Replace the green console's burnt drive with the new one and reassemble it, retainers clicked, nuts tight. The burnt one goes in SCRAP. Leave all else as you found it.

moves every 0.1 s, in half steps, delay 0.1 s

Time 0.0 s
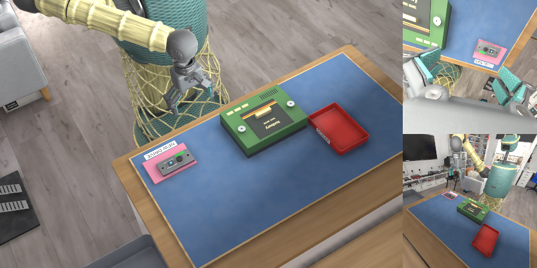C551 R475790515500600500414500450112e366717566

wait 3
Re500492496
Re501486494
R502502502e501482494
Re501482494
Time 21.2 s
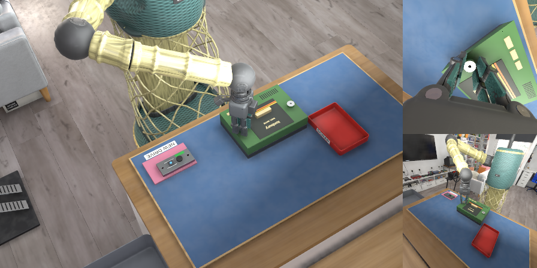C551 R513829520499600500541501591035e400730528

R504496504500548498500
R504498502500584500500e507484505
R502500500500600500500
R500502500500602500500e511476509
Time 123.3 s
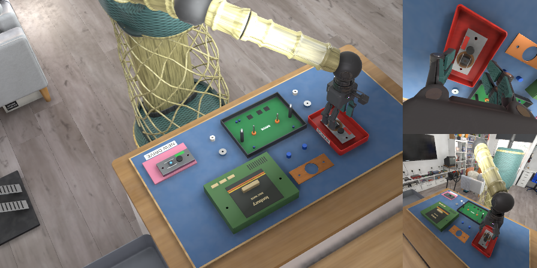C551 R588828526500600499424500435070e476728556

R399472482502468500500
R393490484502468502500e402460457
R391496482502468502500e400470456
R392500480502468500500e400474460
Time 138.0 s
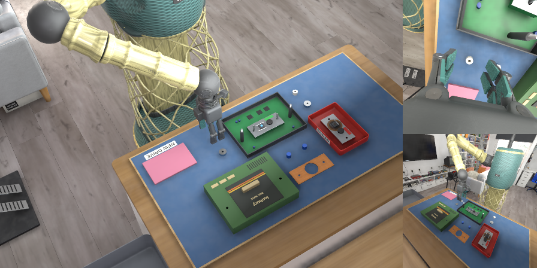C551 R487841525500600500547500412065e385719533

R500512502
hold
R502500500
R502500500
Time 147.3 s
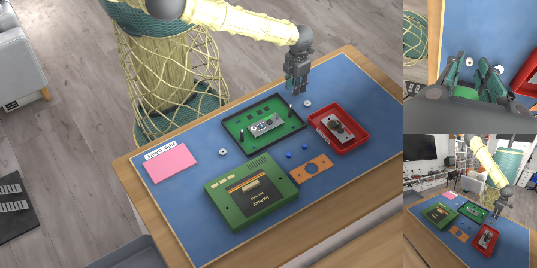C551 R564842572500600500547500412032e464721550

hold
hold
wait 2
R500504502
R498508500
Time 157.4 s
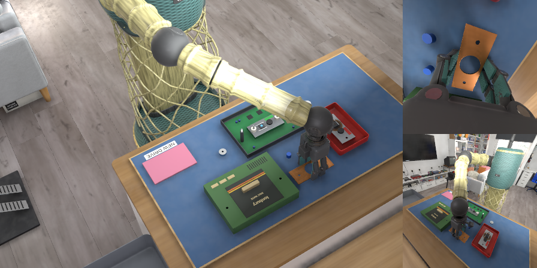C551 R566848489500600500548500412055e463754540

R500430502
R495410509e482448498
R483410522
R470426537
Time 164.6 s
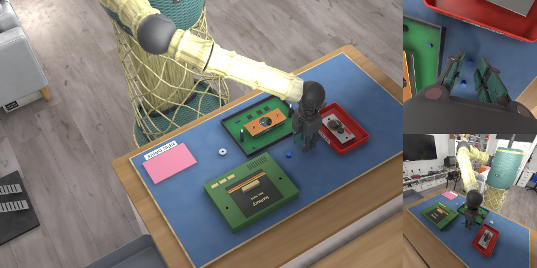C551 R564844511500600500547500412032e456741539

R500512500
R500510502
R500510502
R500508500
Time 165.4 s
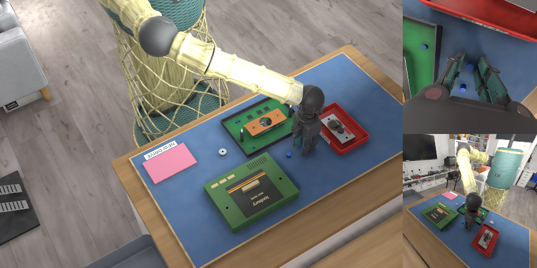C551 R563848510500600500547500412032e456743538

hold
hold
hold
hold
hold
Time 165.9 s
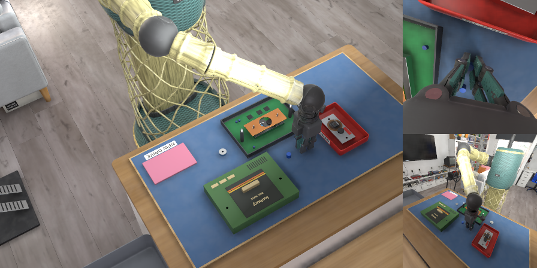C551 R564847511500600500547500412011e456743539

R500490500
R500474500
R498448502e490474501
R498422504e484462502
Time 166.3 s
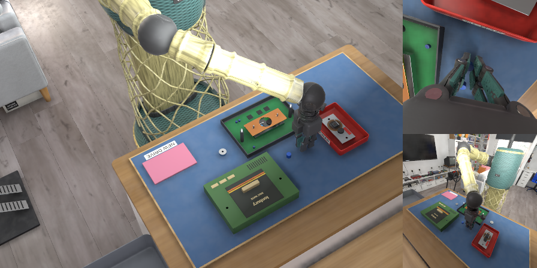C551 R564842511500600500547500412011e455739539

R490412513e477448503
R478418532e467438504
R464436552e456438501
R452458569e450442500
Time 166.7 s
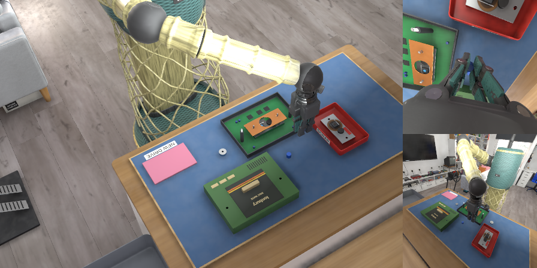C551 R559825517501600500547499412011e447727539

R445482578e448448500
R442502584e452458501
R447516576e464472500
R459532560e478490498
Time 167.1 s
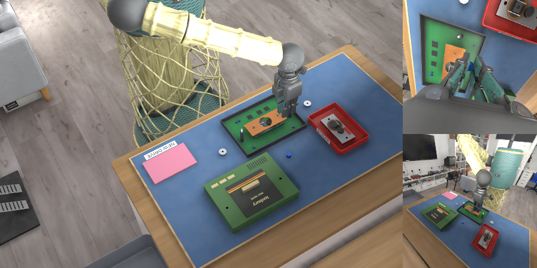C551 R547824534501600499547499412011e437717540

R474538537e493504495
R488536517e503512494
R497526506e504512496
R500516502e506508499
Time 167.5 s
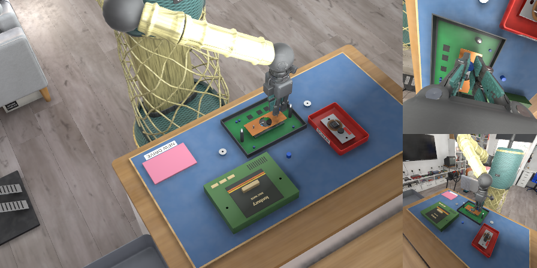C551 R544831539500600500547500412011e437718539

R500510502e504506498
Re502504498
R500504500
hold
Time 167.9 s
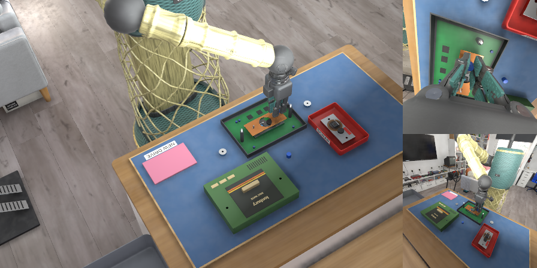C551 R544832539500600500547500412011e437719538

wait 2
R500502502
R500506502
R500510500
R500512500
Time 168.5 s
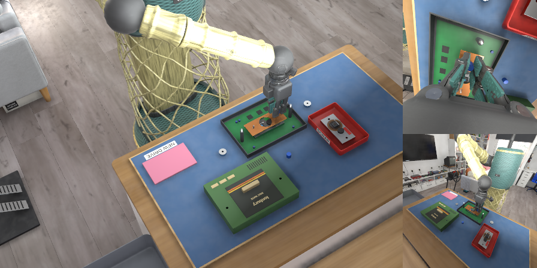C551 R544833539500600500547500412011e437719538

R500512500
R500510500
R500512500
R500510500
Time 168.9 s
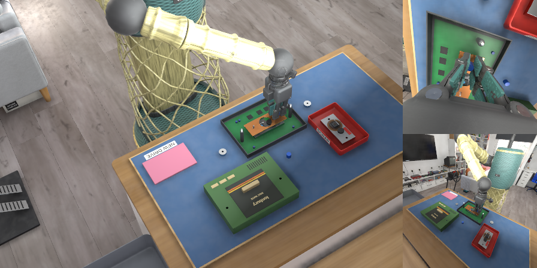C551 R544836539501600500547500412011e438721538

R500510502
R500514502
R500518502
R500522500
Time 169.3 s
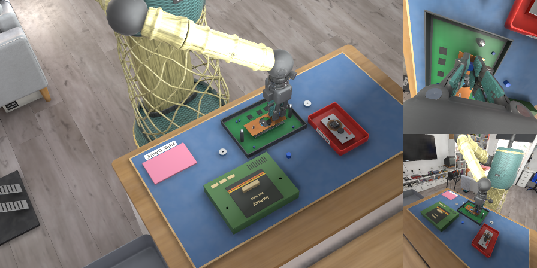C551 R544837539501600500547500412011e438720538

R500528500
R498530500
R500502500
hold
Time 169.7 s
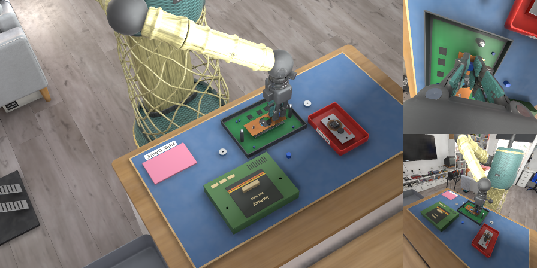C551 R544837539501600500547499412011e438720538

hold
hold
hold
hold
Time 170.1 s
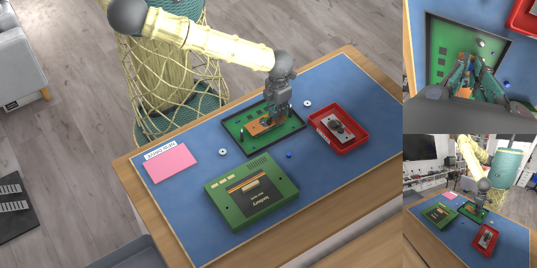C551 R544837539501600500547500412011e439720538

R498498502500500502500
R498496502
R498494502
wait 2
R500498502500500500500
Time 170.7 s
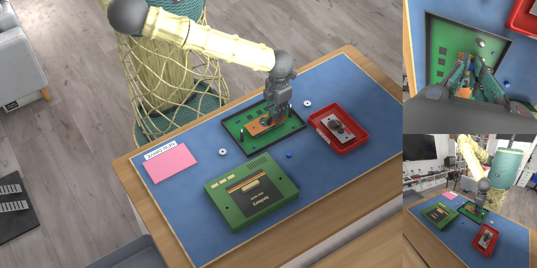C551 R544837539500600500547500412011e439720539

hold
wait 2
R500500500500500500500
hold
hold
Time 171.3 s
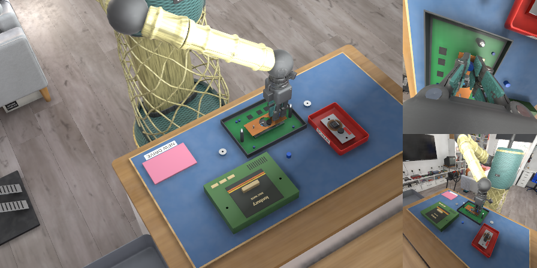C551 R544837539501600500547499412011e439720539

hold
R500500500500500500521
hold
hold
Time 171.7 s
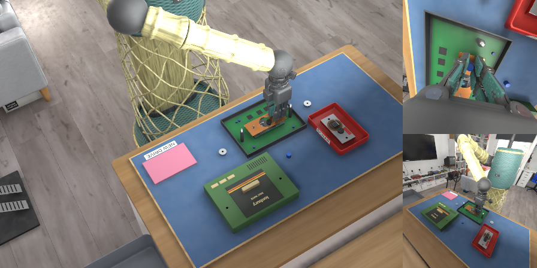C551 R544837539501600500547500412032e438720538

hold
R500494502
R500474502500500502500
R500452496
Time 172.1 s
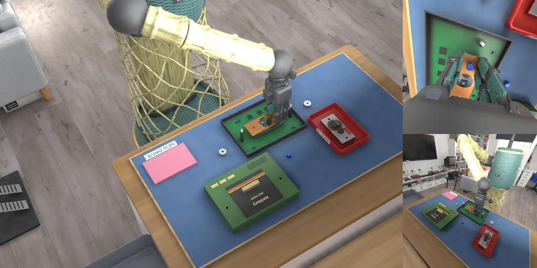C551 R544835539500600500547500412032e438718539

R502440480
R507440458e484492498
R512458427e493512491
R515482401e505528489
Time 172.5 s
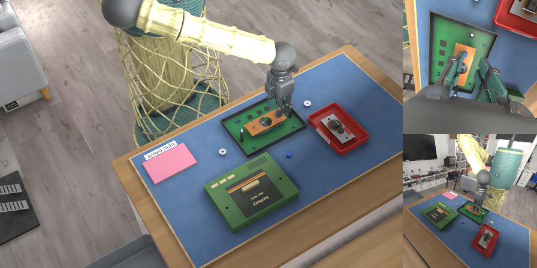C551 R545823530500600500547500412032e436716539

R518502391e515542488
R520518398e522552486
R516542415
R511564435
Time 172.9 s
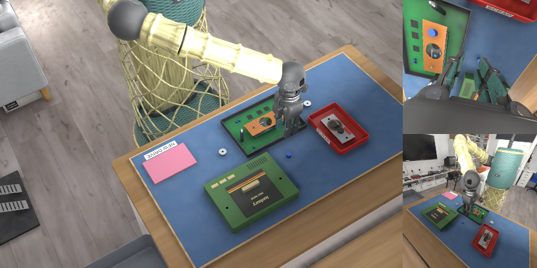C551 R549826508500600501547501412032e440727536

R506574462
R504566484
R500548498
R500530502e501522494
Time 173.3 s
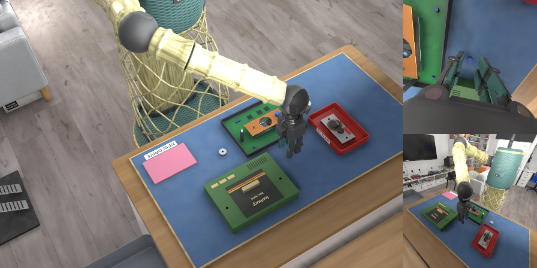C551 R550840503500600500547501412032e444735535

R500514502e498512496
R500506500
hold
hold
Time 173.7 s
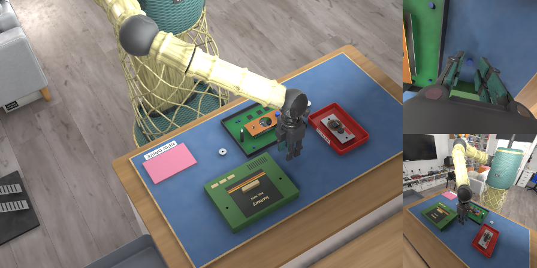C551 R550842503500600500547500412032e444737534

hold
hold
R500504502
R502508502
R502510502
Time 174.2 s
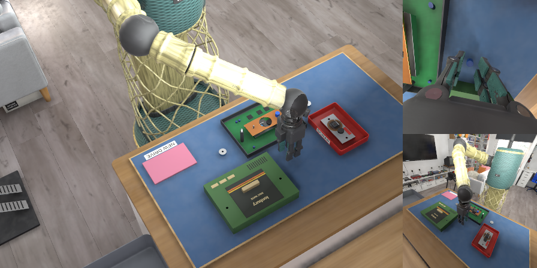C551 R550843503500600500547500412032e444737534

R500510502
R500510502
R500512502
R500512500
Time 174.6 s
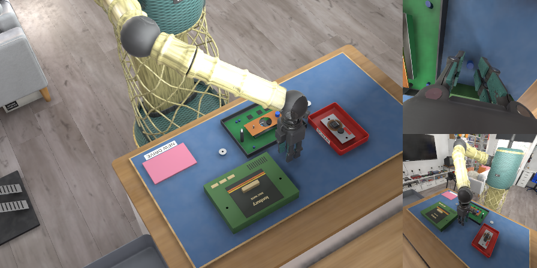C551 R550845503500600500547500412032e445738534

R500512500
R502508500
R502504500
hold
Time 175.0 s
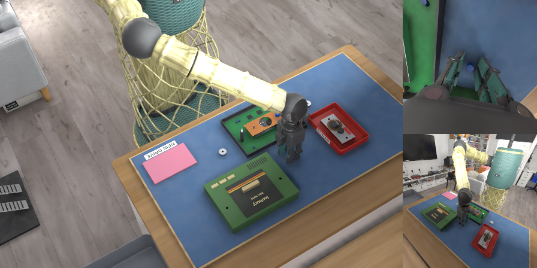C551 R550847503500600500547500412032e445739534

hold
R500498500500500500474
hold
hold
R500500502
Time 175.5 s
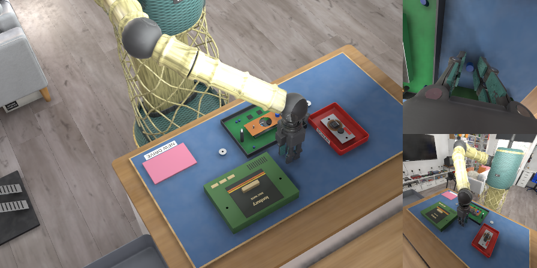C551 R550847503500600500547500412011e445739534

hold
R500488500
R500472500
R498444502e486472502
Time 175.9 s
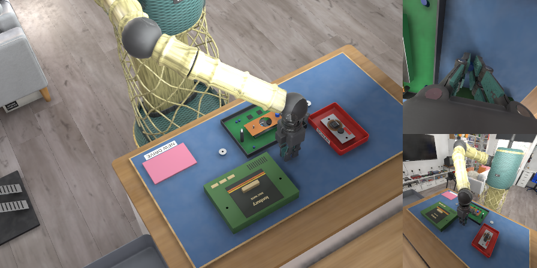C551 R550846503500600500547500412011e445738535

R495418506e479460504
R484410514
R469420529
R451440545
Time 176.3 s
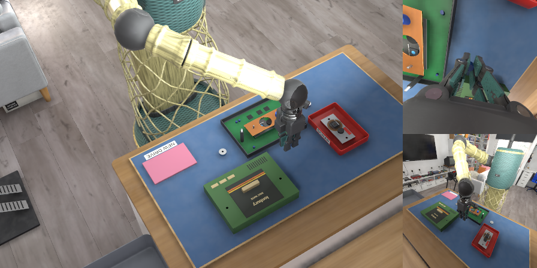C551 R547829505500600500547500412011e438726536

R433462559e430448500
R424486568e424460497
R422502570e428466498
R430518563e444476500
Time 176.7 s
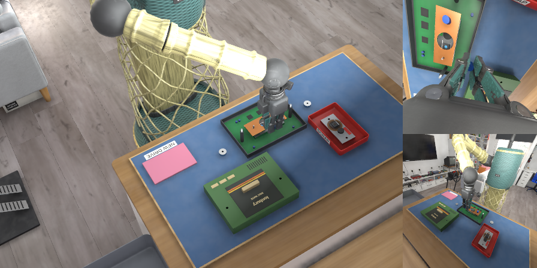C551 R533822518501600499547499412011e422716536

R444532550e460490497
R464538532
R484536514
R495526506
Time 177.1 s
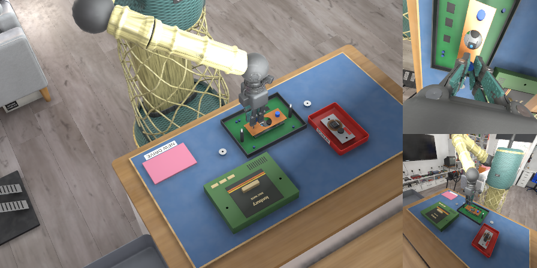C551 R523829527500600500547500412011e417715535

R500516502
R500508500
R500504500
R500502500
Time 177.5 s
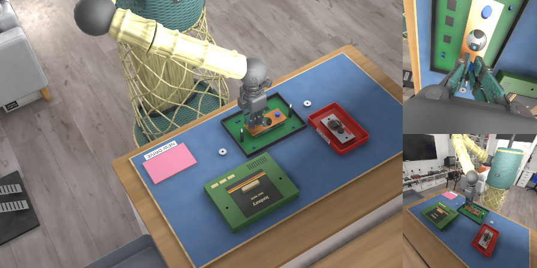C551 R522832527500600500547500412011e418716535

hold
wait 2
R502500500
R502502500
R500506502
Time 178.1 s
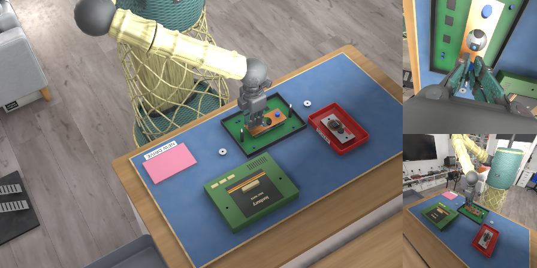C551 R523832527500600500547500412011e418716535

R500510502
R500512500
R500512500
R500510500
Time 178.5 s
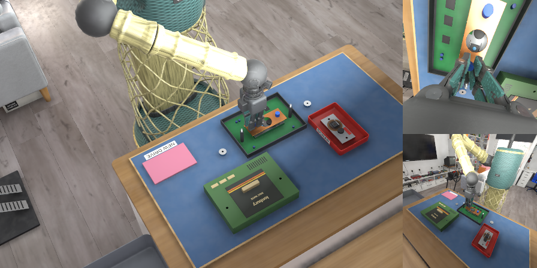C551 R523835527500600500547500412011e418717535

R500512500
R500512500e500512496
R500512502
R500512502
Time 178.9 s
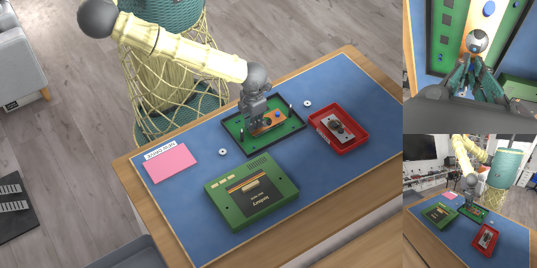C551 R523836527500600500547500412011e419719534

R500518502
R500522500
R500526500
R500528500
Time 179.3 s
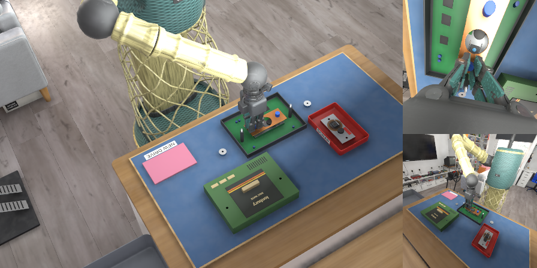C551 R523837527500600499547499412011e419719534

R502502498
R500502498
hold
hold
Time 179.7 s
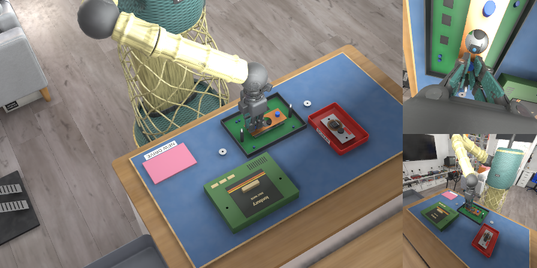C551 R523837527500600500547500412011e419718534

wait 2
R500500500
R500498500
R500496500
hold
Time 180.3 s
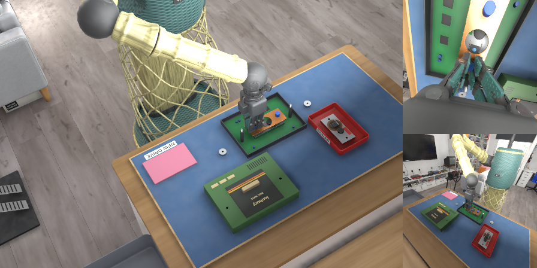C551 R523837527500600500547500412011e419718534

hold
R500500500
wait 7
R500500500500500500525
hold
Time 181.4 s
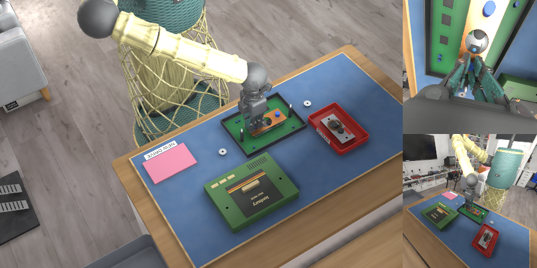C551 R523837527500600499547499412012e419718534

hold
hold
R500496502
R500478502
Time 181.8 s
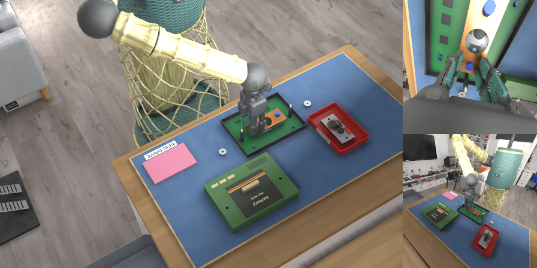C551 R523837527500600500547500412036e419718534

R500460498
R499446488
R497444472502500500500e478488501
R493456441e476504495
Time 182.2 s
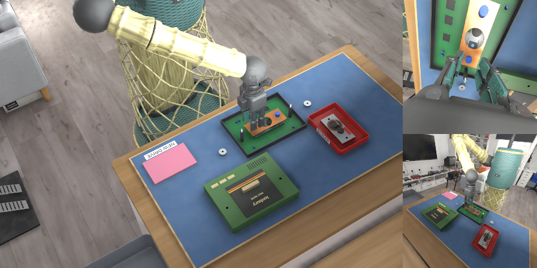C551 R522826524500600500547500412036e416714536

R490474412e483514492
R489488402500498500500e489524489
R489494400e493528487
R489498400e500532486
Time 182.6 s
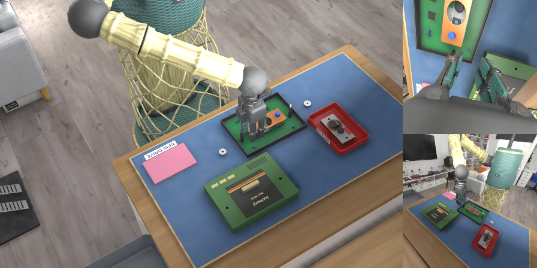C551 R520822504500600501548501412036e413718533

R489498400e506532487
R489502400e512534487
R489506400498498500500e517536488
R489512406e519538488
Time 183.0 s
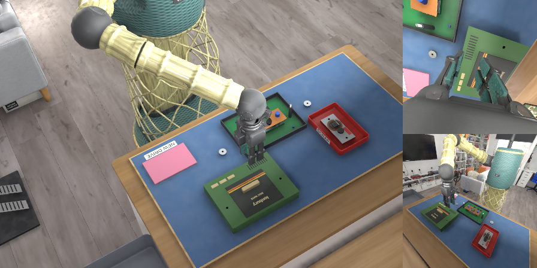C551 R517823482500600501548501412036e415726531

R491520416e521538490
R495530441e517536492
R498538468e513530493
R499530488e504518496
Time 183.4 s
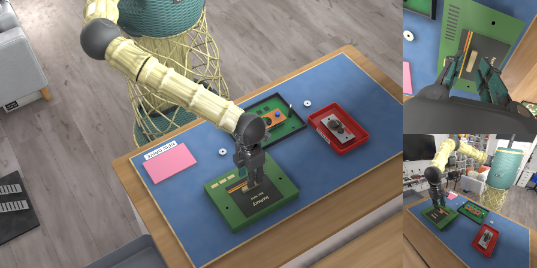C551 R516829468500600501548501413036e418734529

R500518498
R502508502
R502504502
R500502502
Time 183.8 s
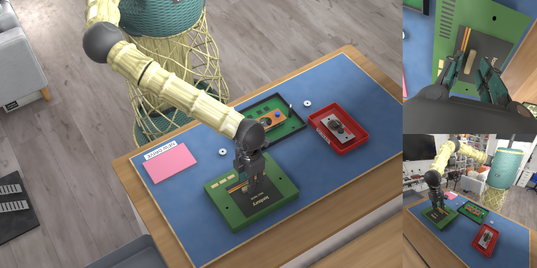C551 R516831468500600500548500413036e419735528

hold
hold
hold
R500502500
R500506500
